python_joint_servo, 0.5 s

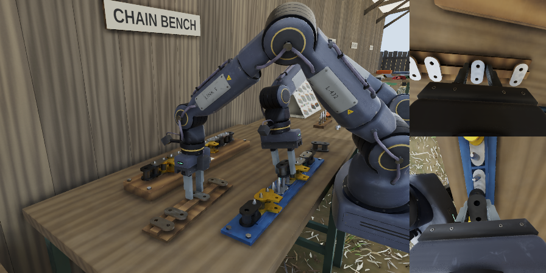R joints -30 61 35 88 -34 67 -12, 302 162 65, -21 0 -98, 98 1 -21, 36. L joints 28 34 12 90 -32 54 4, 484 380 31, 0 0 -100, 7 -100 0, 40. Torso joints 506. Base. Camera 33 902 397, 59 -76 -28, -79 -61 -2
right.servo_j([-0.515, 1.058, 0.607, 1.539, -0.595, 1.175, -0.201])
right.gripper.move(0.036)
left.servo_j([0.485, 0.602, 0.205, 1.568, -0.560, 0.946, 0.073])
left.gripper.move(0.040)
torso.move(0.506)
base.move(0.000, 0.000, 0.000)

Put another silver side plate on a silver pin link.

right.servo_j([-0.603, 0.994, 0.545, 1.642, -0.700, 1.066, -0.076])
right.gripper.move(0.000)
left.servo_j([0.491, 0.604, 0.206, 1.571, -0.557, 0.934, 0.069])
left.gripper.move(0.000)
